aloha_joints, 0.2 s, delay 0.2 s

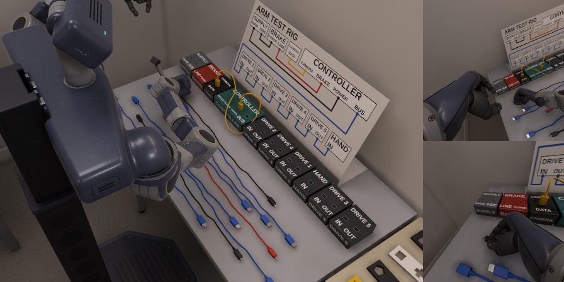R joints -39 57 -64 46 6 -45 114, 435 380 15, -2 67 -74, 100 1 -1, 0, tips 15 36 124, 16 58 126, 6 44 70, -10 40 62, -21 39 57. L joints 98 87 -55 87 108 -90 1, 379 462 312, 0 -34 -94, -100 -1 0, 15, tips 15 -26 124, 15 -68 125, 6 -44 74, -10 -41 66, -22 -39 59. Torso joints 537. Base. Camera -115 -774 1117, 35 57 -74, 85 -53 0
[1.718, 1.516, -0.953, 1.524, 1.886, -1.574, 0.013, 0.15, 0.015, -0.026, 0.124, 0.015, -0.068, 0.125, 0.006, -0.044, 0.074, -0.010, -0.041, 0.066, -0.022, -0.039, 0.059, -0.680, 0.987, -1.113, 0.799, 0.108, -0.784, 1.996, 0.00, 0.015, 0.036, 0.124, 0.016, 0.058, 0.126, 0.006, 0.044, 0.070, -0.010, 0.040, 0.062, -0.021, 0.039, 0.057, 0.537, 0.000, 0.000, 0.000]

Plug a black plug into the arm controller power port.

[1.718, 1.515, -0.953, 1.526, 1.885, -1.573, 0.013, 0.16, 0.015, -0.025, 0.124, 0.015, -0.068, 0.125, 0.006, -0.044, 0.074, -0.010, -0.041, 0.065, -0.021, -0.039, 0.059, -0.657, 1.006, -1.117, 0.855, 0.138, -0.832, 1.965, 0.00, 0.018, 0.063, 0.113, 0.021, 0.032, 0.113, 0.006, 0.044, 0.066, -0.010, 0.040, 0.059, -0.021, 0.040, 0.054, 0.537, 0.000, 0.000, 0.000]
